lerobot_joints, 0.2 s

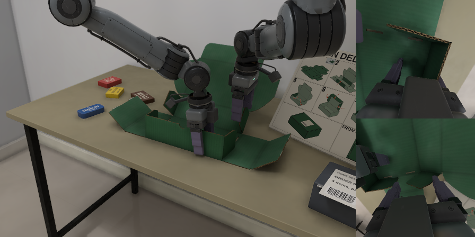R joints -4 11 -28 87 -30 -75 -32, 336 -116 95, 3 0 -100, 100 -1 3, 87. L joints -1 4 -55 68 -15 -56 -21, 215 -51 17, -2 -17 -99, -100 0 2, 65. Torso joints 686. Base. Camera -552 -374 522, 79 42 -45, 48 -88 2
{"right_j1.pos": -3.7, "right_j2.pos": 11.3, "right_j3.pos": -27.5, "right_j4.pos": 86.5, "right_j5.pos": -29.8, "right_j6.pos": -74.7, "right_j7.pos": -31.9, "right_grip.pos": 92, "left_j1.pos": -0.5, "left_j2.pos": 4.2, "left_j3.pos": -55.3, "left_j4.pos": 67.8, "left_j5.pos": -14.8, "left_j6.pos": -55.8, "left_j7.pos": -21.4, "left_grip.pos": 69, "t1.pos": 685.8, "forward.pos": 0.0, "left.pos": 0.0, "turn_left.pos": 0.0}

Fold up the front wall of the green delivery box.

{"right_j1.pos": -7.3, "right_j2.pos": 12.2, "right_j3.pos": -28.0, "right_j4.pos": 89.7, "right_j5.pos": -30.1, "right_j6.pos": -75.7, "right_j7.pos": -30.8, "right_grip.pos": 91, "left_j1.pos": 0.2, "left_j2.pos": 2.9, "left_j3.pos": -53.4, "left_j4.pos": 64.3, "left_j5.pos": -16.8, "left_j6.pos": -54.4, "left_j7.pos": -22.0, "left_grip.pos": 69, "t1.pos": 684.4, "forward.pos": -0.1, "left.pos": 0.1, "turn_left.pos": 0.0}
